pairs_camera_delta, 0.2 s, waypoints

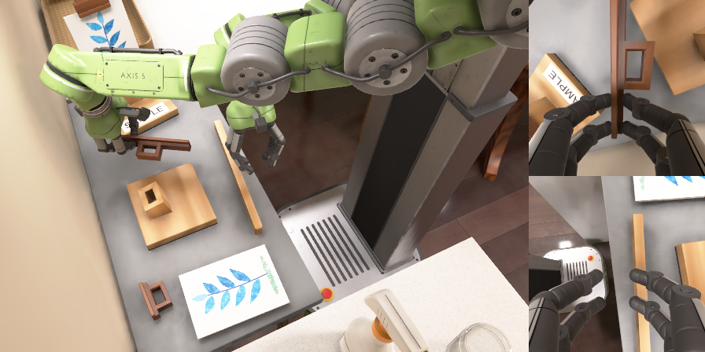R -14 -31 910, 12 82 56, -95 26 -19, 29, tips 18 -23 147, 18 22 146, -18 22 146, -18 -22 146. L -299 -81 928, 2 33 94, -12 94 -32, 7, tips 18 12 146, 18 -11 144, -18 -10 144, -18 12 145. Base. Camera 815, 0 -56 -83

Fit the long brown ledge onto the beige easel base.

R: position x=+1 y=+0 z=+0 thumb thumb_x=+0 thumb_y=+0 thumb_z=+0 index index_x=+0 index_y=+0 index_z=+0 middle middle_x=+0 middle_y=+0 middle_z=+0 ring ring_x=+0 ring_y=+0 ring_z=+0 | L: position x=+11 y=+0 z=-19 rotation rx=-2.7 ry=+8.9 rz=+11.4 grip=-7 thumb thumb_x=+0 thumb_y=-34 thumb_z=-22 index index_x=+0 index_y=+41 index_z=-29 middle middle_x=+0 middle_y=+40 middle_z=-28 ring ring_x=+0 ring_y=-44 ring_z=-34 | base forward=+0 left=+0 turn_left=+0.0
